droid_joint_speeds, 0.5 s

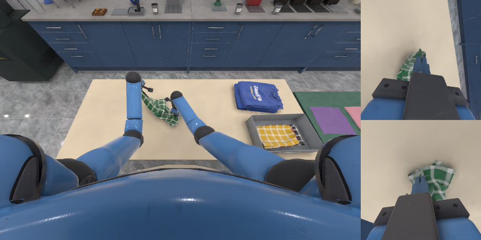R joints -26 34 51 1 -84 141, 572 28 49, 1 1 -100, -91 43 0, 2. L joints 4 27 87 -9 -87 57, 678 287 208, 43 18 -89, 82 -50 29, 2. Torso joints 756. Base. Head 0 62. Camera 96 0 863, 47 0 -88, 0 -100 0

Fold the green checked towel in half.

[0.01, -0.21, 0.82, -0.15, -0.39, -0.22, 0.96, 0.06, 0.01, 0.19, 0.12, -0.13, 0.15, 1.00, 0.000, 0.000, 0.000, 0.000, 0.00, 0.00]
